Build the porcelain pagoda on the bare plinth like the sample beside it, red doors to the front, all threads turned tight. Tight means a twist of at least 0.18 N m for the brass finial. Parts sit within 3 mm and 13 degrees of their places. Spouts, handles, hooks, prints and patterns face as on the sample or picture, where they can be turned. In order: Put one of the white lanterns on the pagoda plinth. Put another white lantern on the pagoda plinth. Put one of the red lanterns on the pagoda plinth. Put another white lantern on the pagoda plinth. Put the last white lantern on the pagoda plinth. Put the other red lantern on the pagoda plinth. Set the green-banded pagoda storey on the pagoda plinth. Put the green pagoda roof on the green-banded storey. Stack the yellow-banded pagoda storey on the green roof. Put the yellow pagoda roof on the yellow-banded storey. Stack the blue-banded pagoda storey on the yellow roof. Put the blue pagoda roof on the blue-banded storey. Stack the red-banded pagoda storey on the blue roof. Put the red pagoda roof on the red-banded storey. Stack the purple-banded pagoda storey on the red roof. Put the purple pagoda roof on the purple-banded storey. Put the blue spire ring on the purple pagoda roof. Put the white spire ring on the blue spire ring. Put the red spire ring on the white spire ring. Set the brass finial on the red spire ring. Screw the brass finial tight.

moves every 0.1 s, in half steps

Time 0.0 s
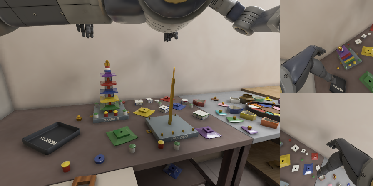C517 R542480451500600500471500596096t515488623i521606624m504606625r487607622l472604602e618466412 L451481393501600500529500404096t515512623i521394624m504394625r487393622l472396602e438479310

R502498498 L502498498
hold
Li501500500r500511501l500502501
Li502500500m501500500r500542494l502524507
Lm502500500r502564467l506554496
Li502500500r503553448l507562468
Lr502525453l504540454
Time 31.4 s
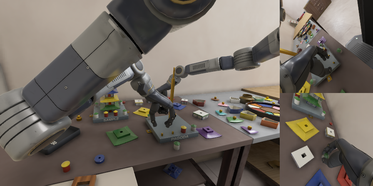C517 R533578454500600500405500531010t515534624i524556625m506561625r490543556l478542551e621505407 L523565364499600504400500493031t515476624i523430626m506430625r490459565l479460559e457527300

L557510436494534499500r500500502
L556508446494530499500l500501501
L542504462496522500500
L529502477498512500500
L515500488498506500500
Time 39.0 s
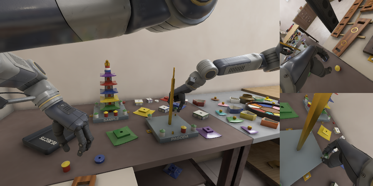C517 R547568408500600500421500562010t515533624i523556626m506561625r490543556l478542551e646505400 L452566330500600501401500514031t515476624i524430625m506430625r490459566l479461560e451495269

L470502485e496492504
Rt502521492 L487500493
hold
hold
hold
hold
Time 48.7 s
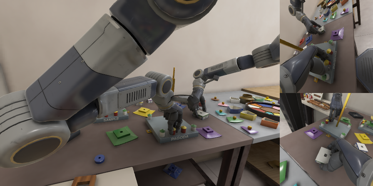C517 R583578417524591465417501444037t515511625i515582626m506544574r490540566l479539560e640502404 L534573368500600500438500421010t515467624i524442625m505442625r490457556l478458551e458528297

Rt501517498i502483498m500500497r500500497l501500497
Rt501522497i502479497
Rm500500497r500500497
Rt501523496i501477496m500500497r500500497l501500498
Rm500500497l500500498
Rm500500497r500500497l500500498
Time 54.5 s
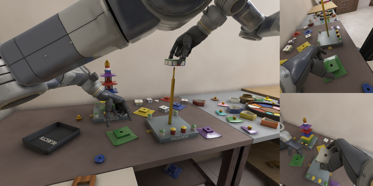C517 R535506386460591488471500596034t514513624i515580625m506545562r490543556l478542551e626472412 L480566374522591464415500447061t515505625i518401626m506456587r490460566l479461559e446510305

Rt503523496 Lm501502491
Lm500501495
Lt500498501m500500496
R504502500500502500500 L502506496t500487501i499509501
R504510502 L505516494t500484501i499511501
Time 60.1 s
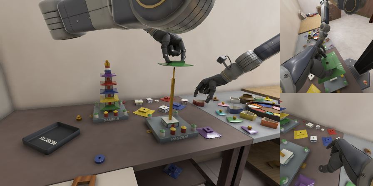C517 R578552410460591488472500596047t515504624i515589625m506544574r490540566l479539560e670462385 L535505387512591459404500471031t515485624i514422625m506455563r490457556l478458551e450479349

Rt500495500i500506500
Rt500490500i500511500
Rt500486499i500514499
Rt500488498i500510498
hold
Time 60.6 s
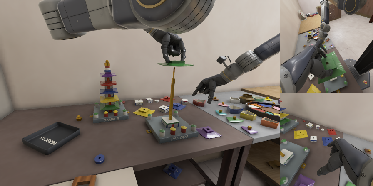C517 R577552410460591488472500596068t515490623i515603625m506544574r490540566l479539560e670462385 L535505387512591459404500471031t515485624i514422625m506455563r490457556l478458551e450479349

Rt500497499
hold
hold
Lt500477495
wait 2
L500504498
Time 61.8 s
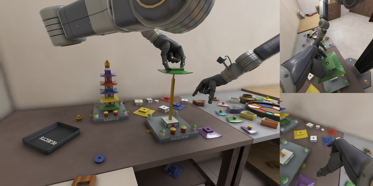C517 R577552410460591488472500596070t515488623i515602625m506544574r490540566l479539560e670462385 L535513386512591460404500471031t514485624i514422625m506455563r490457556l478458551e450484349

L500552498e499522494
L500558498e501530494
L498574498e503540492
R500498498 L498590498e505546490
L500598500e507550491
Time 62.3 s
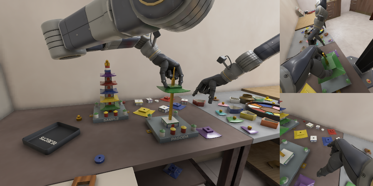C517 R578552410460591488472500596070t515488623i515602625m506544574r490540566l479539560e670462385 L535533386512591460404500471031t514485624i514422625m506455563r490457556l478458551e451493346

L500600500e511548493
L500598498e511548491
L498594498e513546491
L498576498e513538493
L500554498e512526497
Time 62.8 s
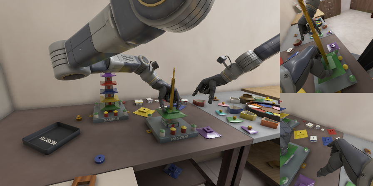C517 R578552410460591488472500596070t515488623i515602625m506544574r490540566l479539560e670462385 L535559386512591459404500471031t515485624i514422625m506455563r490457556l478458551e454506344

L500536498e508518499
L500524498e506512501
L500512500e504506500
hold
hold
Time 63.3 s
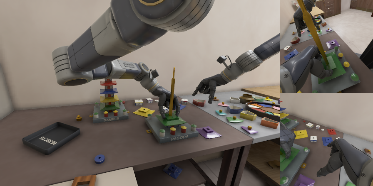C517 R578552410460591488472500596070t515488623i515603625m506544574r490540566l479539560e670462385 L535565387512591460404500471031t515485624i515422625m506455563r490457556l478458551e455509343

hold
hold
hold
hold
L500498498
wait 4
L500500498t501487498i502513498
Lt500499500i500501500
L498502498t500501500i500499500
L498500500t500503500i500497500
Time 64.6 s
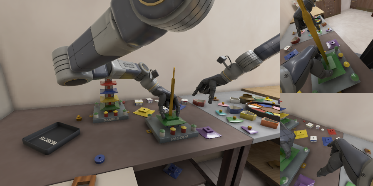C517 R578552410460591488472500596071t515488623i515603625m506544574r490540566l479539560e670462385 L535566387512591460404500471034t515487624i515421625m506455563r490457556l478458551e455509343

L498490504t500503500i500497500
L497476512500498500500t500507500i500494500m500501502r500501502l500501501
L491466531i500493500m500501506r500502504l500501504
L484462551500498500500t500503500i500497500m500502507r500503505l500501503
L480468554500492500500i500499500m500501507r500501506l501501505e507478527
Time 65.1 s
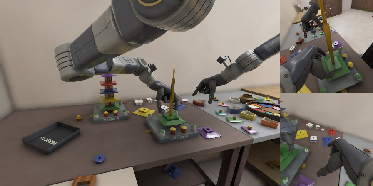C517 R578552410460591488472500596071t515488623i515603624m506544574r490540566l479539560e670462385 L533559394513591460405500470043t515493624i515413625m506457568r490459559l478460554e456506347

L481480548500482500500m500500506e501484512
L482492538500472500500r500500504l500500503e493494493
L483500526500466500500l500500502e488502481
L483504522500464500500r500500502l500500502e485504474
L483504522500464500500r500500502e485504474
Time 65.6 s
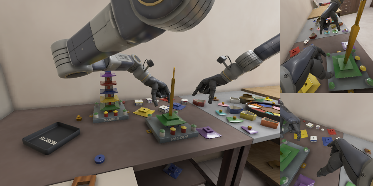C517 R578552410460591488472500596071t515488623i515603624m506544574r490540566l479539560e670462385 L528557404523591464416500446042t515493624i515414625m506457574r490460565l478460558e454504345

L483504522502464500500e486502476
L483504522502462500500e487500474
L486504521500462500500l501501501e488500477
L486504521500462500500e488498481
L486502521502464500500e488494483
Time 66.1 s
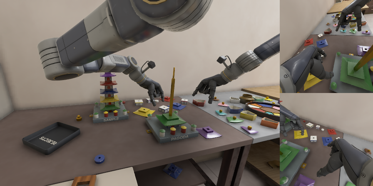C517 R578552410460591488471500596071t515488623i515604624m506544574r490540566l479539560e670462385 L525558411533591473437500422042t515493624i515414625m506457574r490460566l479461559e450504339

L484502520502464500500e489490487
L485502523500464500500e491488491
L485504523500462500500e492486495
L486504521500462500500e492482497
L486502519500464498500e494482501
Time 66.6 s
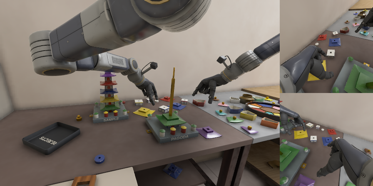C517 R577552410460591488472500596071t515488623i515604624m506544574r490540566l479539560e670462385 L521560418540591487469500405042t515493624i515414625m506457574r490460566l479461560e448501336

L488502519502468498500
L490502515502472500500
L493500509500480500500
L495500506500486500500
hold
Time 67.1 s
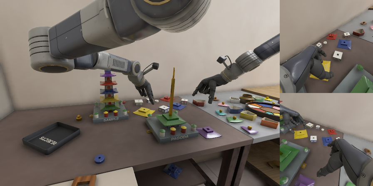C517 R578552410460591488472500596071t515488623i515604624m506544574r490540566l479539560e670462385 L518560423542591498493501400042t515493624i515414625m506457574r490460566l479461560e447500336

hold
hold
L498500502500496500500
L497500506500490500500
L495502510500482500500e506508505
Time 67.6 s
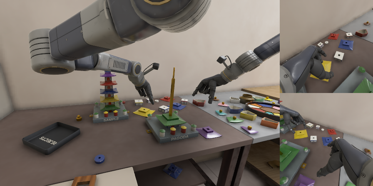C517 R578552410460591488472500596071t515488623i515604624m506544574r490540566l479539560e670462385 L517561424542591500499501400042t515493624i515414625m506457574r490460566l479461560e448501336

L493502513500476500500
L490502517500470500500
L488502519500464500500
L488502521500462500500
L488504521500462500500e523534511
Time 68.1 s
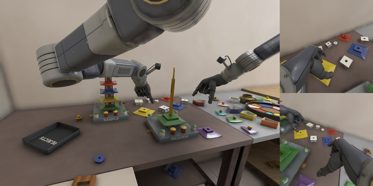C517 R578552410460591488472500596071t515488623i515604624m506544574r490540566l479539560e670462385 L514561430541591512529500404042t515493624i515414625m506457574r490460566l479461560e451510336

L487504523500462500500
L487504523500464500500
L488504521500464500500
L488504521502462500500
L488502521502462500500e529516529
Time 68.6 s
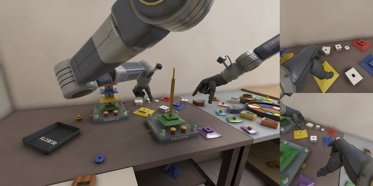C517 R578552410460591488472500596071t515488623i515604624m506544574r490540566l479539560e670462385 L510563437534590526560500420042t515493624i515414625m506457574r490460566l479461560e459518341

L487502523500462500500e528506535
L487502523500464500500
L489504523500464500500
L489504523500462502500
L490504521500462502500
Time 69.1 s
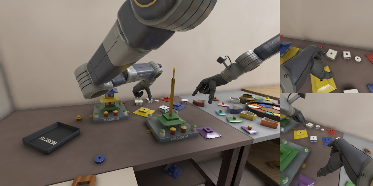C517 R578552410460591488472500596071t515488623i515604624m506544574r490540566l479539560e670462385 L507564443524590535583500444042t515493624i515414625m506457574r490460566l479461560e468520350

L488504521500464500500e536494540
L487502523500464500500e538490540
L487502525502462500500e542490541
L489502523502462500500
L489502523500464500500
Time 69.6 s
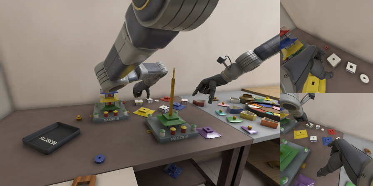C517 R578552410460591488472500596071t515488623i515604624m506544574r490540566l479539560e670462385 L503565451508590542598500480042t515493624i515414625m506457574r490460566l479461560e479518361

L489502523500464500500
L488502521500466500500
L490502519500470500500
L493502513500480500500
L495500506500488500500
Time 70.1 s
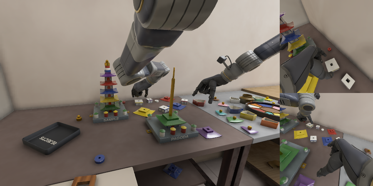C517 R578552410460591488472500596071t515488623i515604624m506544574r490540566l479539560e670462385 L500566457496591542600500509042t515493624i515414625m506457574r490460566l479461560e491514370

hold
hold
hold
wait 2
L498498498
L496498498
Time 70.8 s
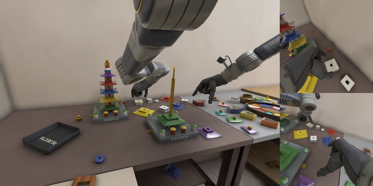C517 R578552410460591488472500596071t515488623i515604624m506544574r490540566l479539560e670462385 L499566457495591542599500511042t515493624i515414625m506457574r490460566l479461560e492514370

hold
hold
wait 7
L500510500
L500524504500498500500
L499536508
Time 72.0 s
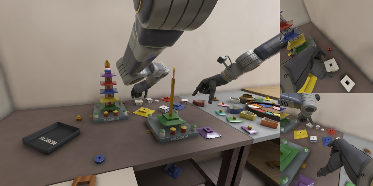C517 R578552410460591488472500596071t515488623i515604624m506544574r490540566l479539560e670462385 L499569458495591542599500512042t515493624i515414625m506457574r490460566l479461560e494514370

L499542510t500497500i500504500
L499538508t500496500i500505500
L499528506t500496500i500505500
L498514502t500496500i500505500
Lt500496500i500505500
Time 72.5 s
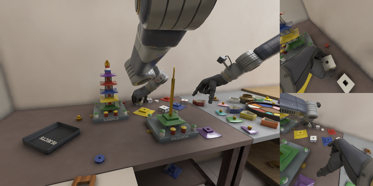C517 R578552410460591488472500596071t515488623i515604624m506544574r490540566l479539560e670462385 L499578461495591542599500512036t515489624i515419625m506457574r490460566l479461560e500515372

Li500505500
Lt500497500i500499500
Lt501500500i500501500
Lt501492499i501509499m500500499r500500498l500500499
Lt501484498i502518497m500500497r500500497l500500497
Lt501478496i502522495l501500497
Li502521496m500500497r500500497
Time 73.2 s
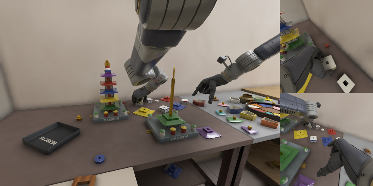C517 R578552410460591488472500596071t515488623i515604624m506544574r490540566l479539560e670462385 L499578461495591542599500512030t515485624i515424625m506457571r490460564l479461557e500515372

Lt501477496i502522496m500500497r500500497l501499497
Lm500500497
Li503522495m500500497r500500497
L498496498m500500497r500500497l500500498
L498484498
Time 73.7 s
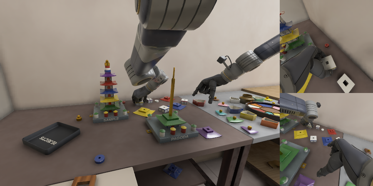C517 R578552410460591488472500596071t515488623i515604624m506544574r490540566l479539560e670462385 L499578461495591542599500512030t515485624i515424625m506457567r490460560l479460554e500515372

L500468496m500500497r500499497l500500498e482486500
L501450494502504500500
L501440490502510500500
L504450482500518500500m500499498r500499499l500499499
L507464475500526500500
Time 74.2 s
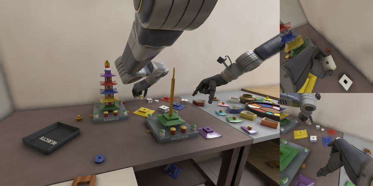C517 R578552410460591488472500596071t515488623i515604624m506544574r490540566l479539560e670462385 L500566459498590543600500504030t515485624i515424625m506456564r490459557l479460552e491513370

L509468469500532500500
L512468467500536500500t502477495m500499500r499499499l500499499
L512470467500536500500e445506466
L512468467500536500500e449500466
L514468467500538500500e454500465
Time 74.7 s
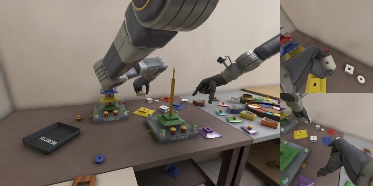C517 R578552410460591488472500596071t515488623i515604624m506544574r490540566l479539560e670462385 L503558450512590541596500472030t515485624i515424625m506455563r490458556l478458551e475516360

L514468467500538500500e456500465
L514468467500536500500e457498467
L512468467500536500500e461494468
L511468469500538500500e464492466
L511468469500538500500e465490468
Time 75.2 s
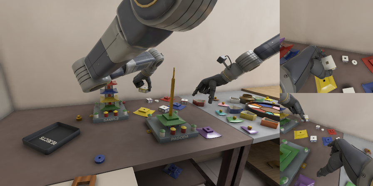C517 R578552410460591488471500596071t515488623i515604624m506544574r490540566l479539560e670462385 L508549442525591534580501439030t515485624i515424625m506455563r490458556l478458551e464515350

L514468467500538498500e467488470
L513468469500536498500
L511468469500536500500
L513468469500538500500
L513468469500538500500
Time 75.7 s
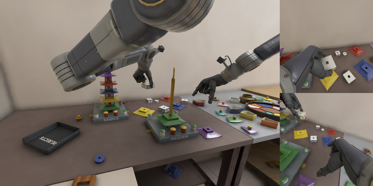C517 R578552410460591488472500596071t515488623i515604624m506544574r490540566l479539560e670462385 L512541433536591523553501415030t515485624i515424625m506455563r490458556l478458551e455512341

L513468469500536500500
L513468469500536500500e476472481
L513468469498538500500t503478496
L513468469498538500500
L515466470500538500500
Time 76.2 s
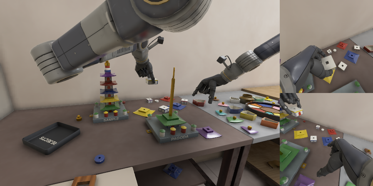C517 R578552410460591488472500596071t515488623i515604624m506544574r490540566l479539560e670462385 L516533425541591508520500402030t516485624i515424625m506455563r490458556l478458551e449505336

L514468467500536500500
L513468469500536500500
L515468470500538500500
L515468470500538500500e494484501
L515470470500538500500e496484504
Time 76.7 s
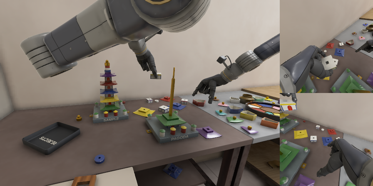C517 R578552410460591488472500596071t515488623i515604624m506544574r490540566l479539560e670462385 L520524416541591494484500401030t516485624i515424625m506455563r490458556l478458551e447501335

L515468470500536500500
L517468470500536500500
L518468468500538500500
L516470468500538500500
L515470470498536500500
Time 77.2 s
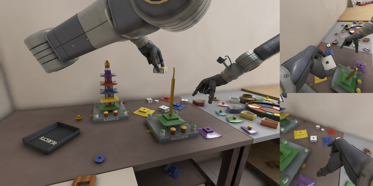C517 R578552410460591488472500596071t515488623i515604624m506544574r490540566l479539560e670462385 L525516407536591480451500413030t516485624i515424625m506455563r490458556l478458551e448498338

L517468470498536500500
L518468468500538500500e507484525
L518472468500538500500t501477496e507482525
L518474468500536500500
L518476464500536500500
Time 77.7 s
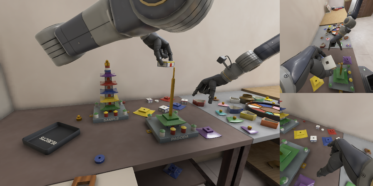C517 R578552410460591488472500596071t515488623i515604624m506544574r490540566l479539560e670462385 L529509399528591469426500433030t516485624i515424625m506455563r490458556l478458551e450494345

L520478462500538500500
L520482462498538500500
L520486464498534500500
L518492468500530500500
L513498471500524500500e510496515
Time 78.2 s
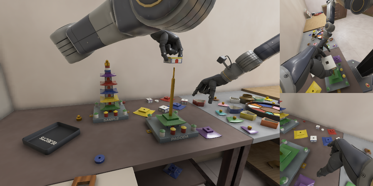C517 R578552410460591488472500596071t515488623i515604624m506544574r490540566l479539560e670462385 L534504389515591461406500465030t516485624i515424625m506455563r490458556l478458551e454493352

L508508481500514500500e504500504
L505514490500506500500
hold
hold
hold
hold
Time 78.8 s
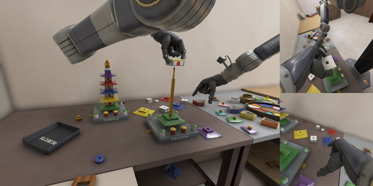C517 R578552410460591488472500596071t515488623i515604624m506544574r490540566l479539560e670462385 L535506386512591460404500471030t516485624i515424625m506455563r490458556l478458551e455494352

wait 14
Lt500477496
hold
hold
hold
hold
hold
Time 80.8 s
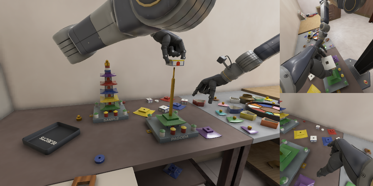C517 R578552410460591488472500596071t515488623i515604624m506544574r490540566l479539560e670462385 L535506387512591460404500471030t514485624i515424625m506455563r490458556l478458551e455494352

L500506498
L500516498
L500524498
L500532498
L500540498
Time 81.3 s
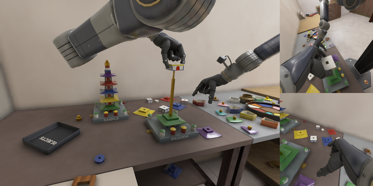C517 R578552410460591488472500596071t515488623i515604624m506544574r490540566l479539560e670462385 L535511387512591460404500471030t514485624i515424625m506455563r490458556l478458551e455497351

L498546498
L498548498t503477496e501524488
L500552498e501524488
L500568498e504534482
L500584498e506542479
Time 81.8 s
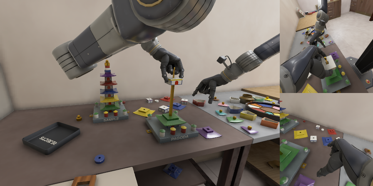C517 R578552410460591488472500596071t515488623i515604624m506544574r490540566l479539560e670462385 L535527387512591459404500471031t515485624i515424625m506455563r490458556l478458551e456506347

L500594498e509544477
L498598498e511546475
L498594498e514542479
L500586498e514536483
L500568498
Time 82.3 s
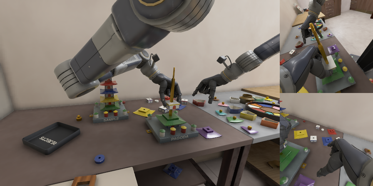C517 R578552410460591488472500596071t515488623i515604624m506544574r490540566l479539560e670462385 L535551387512590459404500471031t515485624i515424625m506455563r490458556l478458551e459517341

L498548498
L498532498
L500520498
L500510498
hold
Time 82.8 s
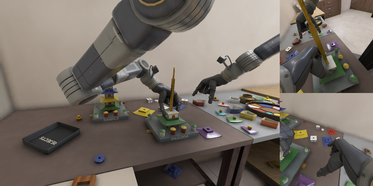C517 R578552410460591488472500596071t515488623i515604624m506544574r490540566l479539560e670462385 L535562387512591460404500471031t516485624i515424625m506455563r490458556l478458551e461521339

hold
hold
hold
hold
L500498498
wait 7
Lt500478496i502520496
L500502498t500489499i501510499
L500504498t500501500i500499500
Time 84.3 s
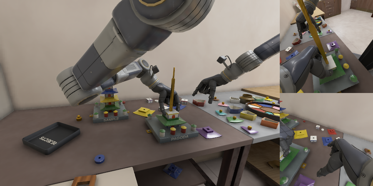C517 R578552410460591488472500596071t515488623i515604624m506544574r490540566l479539560e670462385 L535561387512591460404500471031t516486624i515424625m506455563r490458556l478458551e461521339

Lt500502500i500499500
L498502500t500503500i500497500
L498492504t500503500i500497500
L497478512t500507500i500491500m500501503r500501502l500501502
L491466529t500505500m500500506r500501504l500501503
